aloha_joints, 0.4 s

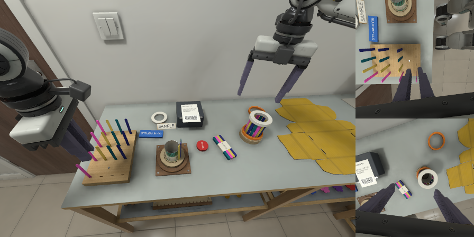R joints 113 51 -100 85 -76 99 -119, 501 -319 1047, 0 0 -100, -45 -89 0, 108. L joints 127 53 -118 122 110 -80 -21, 370 217 991, 0 -1 -100, -99 -11 0, 18. Torso joints 351. Base. Camera 150 -8 1321, 69 -7 -72, -11 -99 0
[2.213, 0.917, -2.056, 2.137, 1.919, -1.403, -0.368, 0.14, 1.971, 0.886, -1.748, 1.486, -1.331, 1.729, -2.076, 0.84, 0.351, 0.000, 0.000, 0.000]

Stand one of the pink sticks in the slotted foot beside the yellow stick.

[2.161, 1.100, -2.126, 2.166, 1.777, -1.421, -0.620, 0.14, 1.970, 0.886, -1.749, 1.485, -1.332, 1.729, -2.077, 0.84, 0.351, 0.000, 0.000, 0.000]
